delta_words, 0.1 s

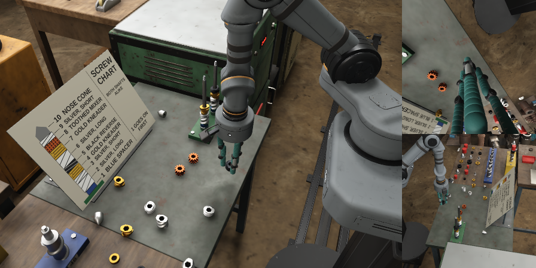R 83 765 650, 0 100 0, 95 0 -30, 30. Base. Camera 841, 0 70 71, 100 1 0

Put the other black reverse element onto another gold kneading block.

R left 11 up 36 away 32 cw 2 close 5 B500500500
